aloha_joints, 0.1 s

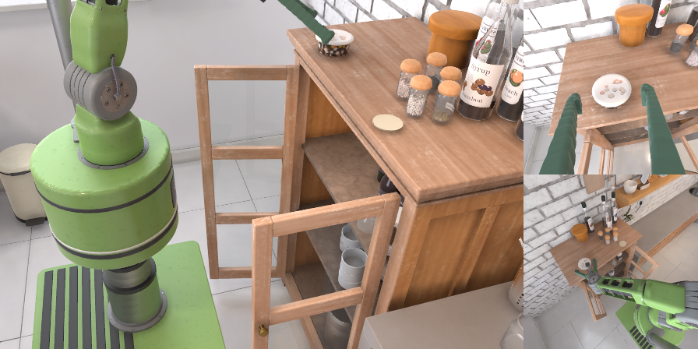R joints -31 11 116 108 -28 -86, 697 217 1339, 76 -5 -64, -7 -100 0, 140. Torso joints 155. Camera 136 -1078 1898, 23 75 -62, 96 -28 2
[-0.546, 0.187, 2.023, 1.886, -0.481, -1.499, 1.00, 0.155]

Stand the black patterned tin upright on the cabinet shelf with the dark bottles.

[-0.539, 0.232, 1.997, 1.853, -0.487, -1.452, 1.00, 0.155]
